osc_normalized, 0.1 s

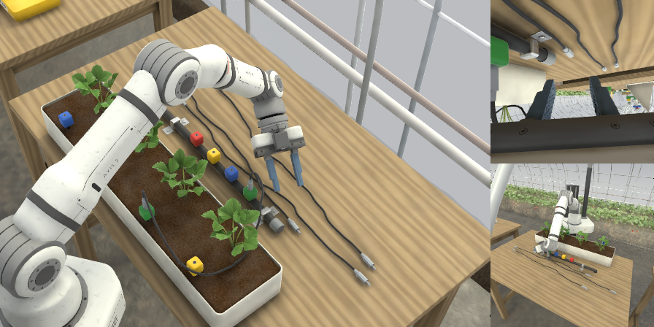R 484 -386 79, -70 -42 -57, 50 -86 2, 43. Base. Camera -438 -504 1252, 62 15 -77, 24 -97 1

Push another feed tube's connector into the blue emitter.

[0.001, -0.011, -0.042, 0.000, 0.000, 0.000, 0.21, 0.000, 0.000, 0.000]
